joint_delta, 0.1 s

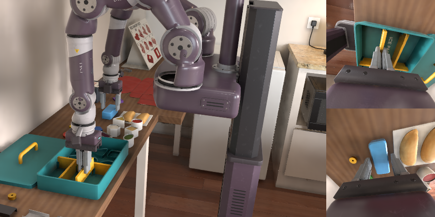R joints 23 68 13 87 -2 13 -110, 434 -345 42, 0 -1 -100, -100 1 0, 57. L joints 6 32 62 88 2 -2 -99, 324 217 64, -1 0 -100, 100 -1 -1, 7. Torso joints 825. Base. Camera -76 1163 669, 16 -92 -37, -98 -20 6

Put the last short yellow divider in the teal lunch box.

R500500500501500500500500 L502519508479475493524493 B500500500
